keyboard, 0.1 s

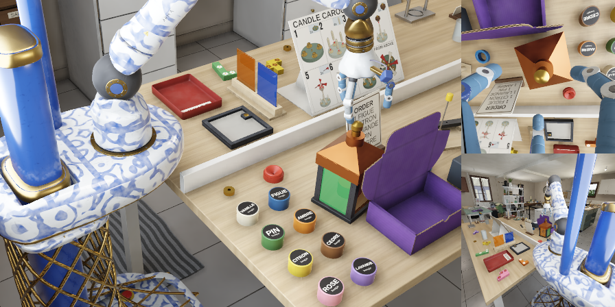R 312 748 1199, 14 99 -1, -99 14 2, 98, tips 0 -61 147, 48 28 147, -48 28 147. Base. Camera 1043, 1 60 80, 100 -2 0

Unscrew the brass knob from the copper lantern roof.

> d2 f3 e2 j2 x18 thumb 0 3 0 index -3 -2 0 middle 3 -2 0
